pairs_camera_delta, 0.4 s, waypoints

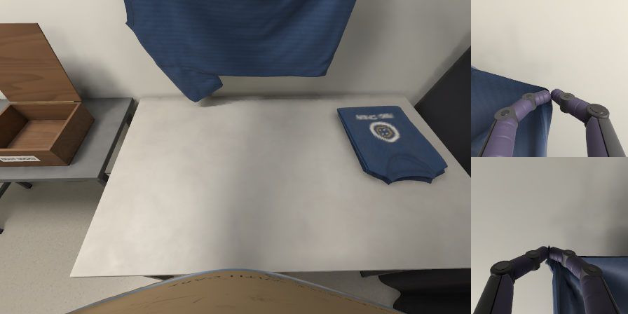R 358 -562 379, -1 -76 65, 0 65 76, 0, tips 0 -8 143, 0 5 144. L -280 -555 377, -1 -76 65, 0 -65 -76, 0, tips 0 10 145, 0 -6 143. Base. Head 0 54. Camera 604, 0 -58 -82

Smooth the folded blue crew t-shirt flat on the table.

R: position x=+1 y=+33 z=+15 rotation rx=-3.2 ry=+0.1 rz=+0.1 thumb thumb_x=+0 thumb_y=+24 thumb_z=-15 index index_x=+0 index_y=-36 index_z=-26 | L: position x=+1 y=+31 z=+16 rotation rx=-3.4 ry=-0.1 rz=+0.0 thumb thumb_x=+0 thumb_y=-27 thumb_z=-17 index index_x=+0 index_y=+33 index_z=-23 | base forward=+0 left=+0 turn_left=+0.0
